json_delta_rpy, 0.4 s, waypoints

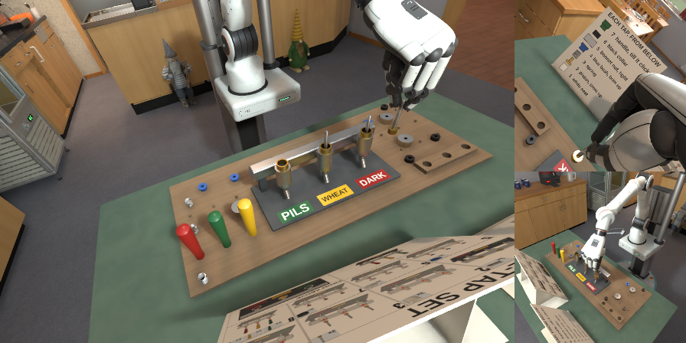R 687 145 225, 1 1 -100, 94 35 1, 0, tips 21 55 177, 23 80 179, 9 62 95, -15 59 84, -31 58 76. Base. Camera 1019 -262 518, -69 16 -70, 36 92 -14

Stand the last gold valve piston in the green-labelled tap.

{"arm": {"position": {"x": -21.5, "y": -147.1, "z": 61.1}, "rotation": {"roll": -0.4, "pitch": 0.5, "yaw": 0.0}, "thumb": {"thumb_x": 0.8, "thumb_y": 6.3, "thumb_z": -1.8}, "index": {"index_x": 0.5, "index_y": -5.8, "index_z": -2.3}, "middle": {"middle_x": -0.1, "middle_y": -0.1, "middle_z": 0.5}, "ring": {"ring_x": -0.3, "ring_y": 0.4, "ring_z": -0.4}, "little": {"little_x": 1.1, "little_y": -0.9, "little_z": 0.4}}}
